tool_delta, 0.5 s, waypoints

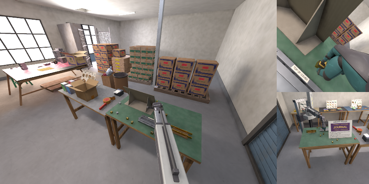R 195 722 747, 0 100 0, 37 0 93, 1, tips 16 31 122, 17 60 122, 7 32 70, -8 29 64, -17 30 57. Base. Camera 786, 0 51 86, 100 0 0

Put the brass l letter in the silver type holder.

R546470497500505434499t503519493i502487496m500500501r499501499l500500502 B500500500
